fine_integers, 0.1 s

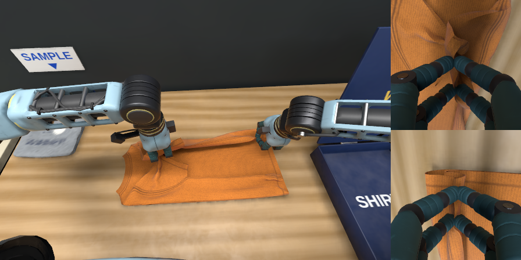R 478 -178 850, 37 6 -93, -91 -16 -37, 0, tips 19 -2 131, 19 7 131, -19 5 130, -19 -8 133. L 379 128 899, 13 2 -99, 93 35 13, 0, tips 19 5 132, 19 -9 132, -19 -6 132, -19 8 132. Base. Head 6 54. Camera 125 7 1359, 58 6 -81, 10 -100 0
47849,-17777,84960,-21629,18223,-3521,0,1892,-182,13063,1857,716,13079,-1857,453,13026,-1857,-752,13260,37860,12776,89909,17286,25019,1373,0,1863,490,13168,1857,-897,13167,-1857,-625,13202,-1857,778,13229,0,0,0,1000,9492

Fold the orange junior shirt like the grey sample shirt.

47106,-17985,84273,-21353,17995,-3911,27,1880,2577,11007,1857,-3291,9710,-1857,-3355,9807,-1857,3579,9563,35805,12446,88008,16393,25371,1609,0,1851,-2622,10989,1857,3325,9781,-1857,3500,9647,-1857,-3474,9654,8,8,-2,1000,9474
